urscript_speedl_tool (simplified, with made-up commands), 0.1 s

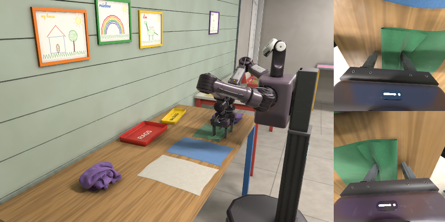R 409 691 1736, -7 99 -12, 86 0 -51, 67. L 349 691 1634, 7 99 12, -86 0 52, 67. Base. Camera 1486, 0 31 95, 100 0 0

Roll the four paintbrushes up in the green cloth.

right: speedl(in_tool([0.001, 0.008, -0.006, 0.00, 0.00, 0.00]), a=5)
right: rq_move(107)
left: speedl(in_tool([0.005, -0.014, -0.005, 0.00, 0.00, 0.00]), a=5)
left: rq_move(106)
set_base([0.000, 0.000, 0.00])
